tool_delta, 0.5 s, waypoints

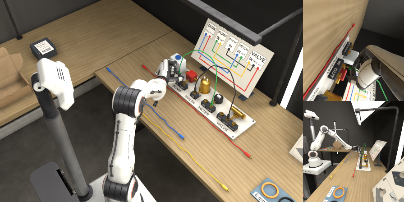R 118 1286 1328, 81 38 45, -48 -2 88, 0, tips 25 54 155, 26 79 156, 9 65 88, -14 62 78, -32 60 71. Base. Camera 1373, -2 75 66, 100 3 0

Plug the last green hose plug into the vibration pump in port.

R511499503500500500500t502511495i502489494m500500500r500500500l501500500 B500500500
